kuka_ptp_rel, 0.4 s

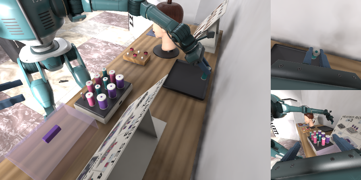R joints 23 27 -5 103 -67 85 -70, 424 -114 216, -6 99 -9, 98 8 21, 110. L joints 86 58 -93 59 -122 44 48, 659 582 150, 64 39 -67, 52 -86 0, 22. Torso joints 270. Base. Camera 897 32 550, -57 38 -73, 55 83 0

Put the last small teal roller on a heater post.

R: PTP_REL {A1 0.17, A2 0.03, A3 0.00, A4 0.05, A5 0.05, A6 -0.02, A7 0.22}
L: PTP_REL {A1 6.35, A2 6.65, A3 -3.71, A4 24.29, A5 -6.49, A6 10.46, A7 12.74}
L: GRIP(14.2)
SET_torso({t1 -1.5})
